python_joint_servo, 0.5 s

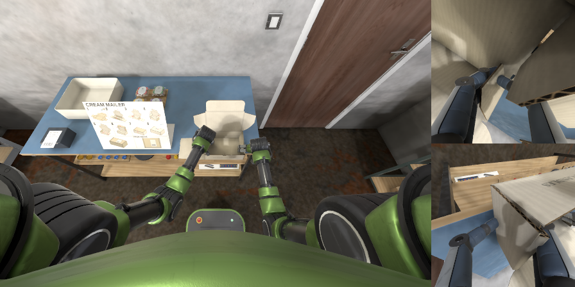R joints -3 -4 96 -15 -73 -77, 517 -162 827, 35 45 -82, -9 89 45, 11, tips 0 -15 143, 12 13 145, -12 13 145. L joints -23 10 80 -23 -90 -39, 565 47 826, 43 -27 -86, -27 87 -40, 0, tips 0 -2 138, 12 -13 148, -12 -12 149. Torso joints 709. Base. Head 0 62. Camera 98 0 1696, 47 0 -88, 0 -100 0
right.servo_j([-0.059, -0.077, 1.668, -0.256, -1.275, -1.350])
right.gripper.move(0.011)
right.move_thumb(0.000, -0.015, 0.143)
right.move_index(0.012, 0.013, 0.145)
right.move_middle(-0.012, 0.013, 0.145)
left.servo_j([-0.409, 0.171, 1.392, -0.401, -1.564, -0.676])
left.gripper.move(0.000)
left.move_thumb(0.000, -0.002, 0.138)
left.move_index(0.012, -0.013, 0.148)
left.move_middle(-0.012, -0.012, 0.149)
torso.move(0.709)
base.move(0.000, 0.000, 0.000)
head.move(0.001, 1.081)

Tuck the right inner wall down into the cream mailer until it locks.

right.servo_j([-0.124, -0.073, 1.672, -0.372, -1.307, -1.303])
right.gripper.move(0.000)
right.move_thumb(0.000, 0.002, 0.137)
right.move_index(0.012, -0.002, 0.139)
right.move_middle(-0.012, -0.004, 0.137)
left.servo_j([-0.409, 0.173, 1.385, -0.406, -1.560, -0.671])
left.move_thumb(0.000, -0.014, 0.132)
left.move_index(0.012, 0.008, 0.139)
left.move_middle(-0.012, 0.012, 0.137)
